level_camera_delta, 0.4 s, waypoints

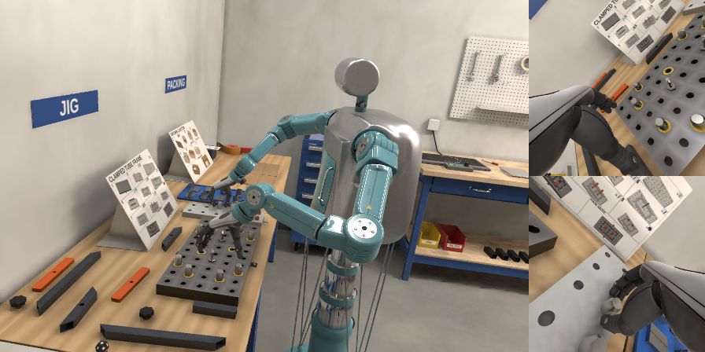R -134 686 1671, 0 100 0, -99 0 12, 34, tips 15 23 124, 24 71 125, 7 71 125. L -71 565 1029, 0 100 0, 96 0 -29, 96, tips 15 12 123, 21 -106 124, 4 -106 125. Base. Camera 733, 3 30 95, 100 -10 0

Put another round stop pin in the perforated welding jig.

R501501501500500501494t500503500i500497500m500496500 L500500500 B500501500
